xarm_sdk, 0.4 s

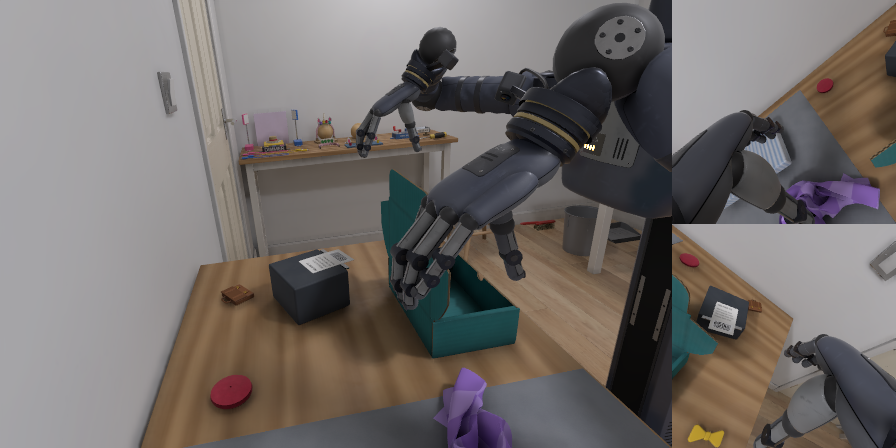R 470 -183 249, 1 0 -100, 100 0 1, 96, tips 15 -12 123, 21 106 124, 4 106 125, -13 107 122, -28 104 102. L 539 307 215, 1 0 -100, -100 0 -1, 96, tips 15 12 123, 21 -106 124, 4 -106 125, -13 -107 122, -28 -104 102. Base. Camera 697 626 413, -11 -92 -37, -99 15 -7
right.set_servo_cartesian([469.9, -182.7, 248.8, 179.6, 0.0, 89.9])
right.set_gripper_position(850)
right.move_thumb(14.9, -12.0, 123.1)
right.move_index(21.1, 105.6, 124.3)
right.move_middle(3.9, 106.3, 125.3)
right.move_ring(-12.6, 106.7, 121.6)
right.move_little(-28.2, 104.3, 102.2)
left.set_servo_cartesian([539.1, 307.3, 215.2, -179.6, 0.0, -90.0])
left.set_gripper_position(850)
left.move_thumb(15.1, 12.0, 123.1)
left.move_index(21.1, -105.7, 124.2)
left.move_middle(4.0, -106.2, 125.3)
left.move_ring(-12.5, -106.9, 121.5)
left.move_little(-28.1, -104.4, 102.2)
base.move(0.0, 0.0, 0.0)

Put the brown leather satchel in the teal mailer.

right.set_servo_cartesian([478.0, -180.9, 245.7, 180.0, 0.0, 89.9])
left.set_servo_cartesian([545.9, 309.3, 210.5, -180.0, 0.0, -90.0])
base.move(65.3, 2.3, 4.1)
